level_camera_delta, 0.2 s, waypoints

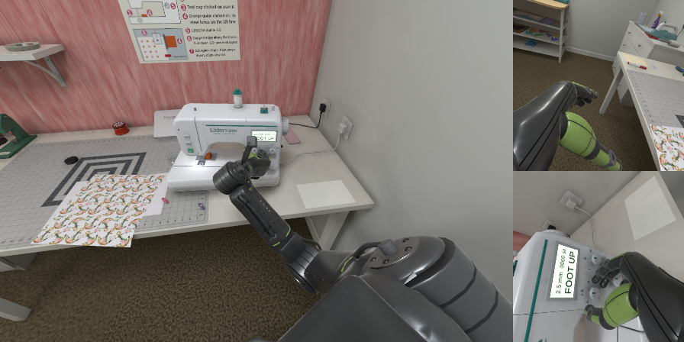R -8 405 556, -20 15 97, 87 48 11, 35, tips 15 22 124, 24 72 125, 6 73 125, -10 40 66, -22 39 60. L -568 432 91, -33 62 71, 91 1 42, 96, tips 15 12 123, 21 -106 124, 4 -106 125, -13 -107 122, -28 -104 102. Base. Head -35 42. Camera 596, 0 67 75, 100 0 0

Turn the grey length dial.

R500500506500500500501t500500500i500500500m500500500r500500500l500500500 L500500500 B500500500
